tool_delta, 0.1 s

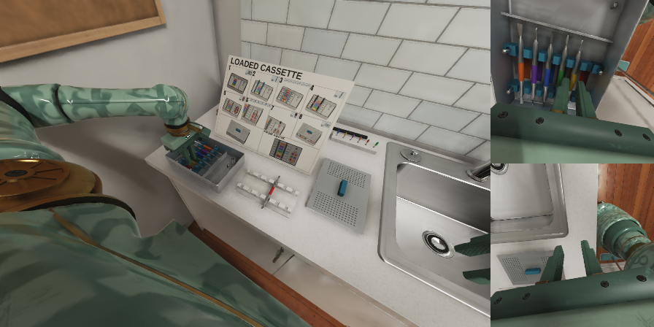R 358 296 45, 0 100 0, -41 0 -91, 30. L -190 424 381, 0 100 0, -53 0 -85, 12. Base. Head 34 50. Camera 465, 0 77 64, 100 0 0

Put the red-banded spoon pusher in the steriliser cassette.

R500500500 L515498471500499515500 B500500500
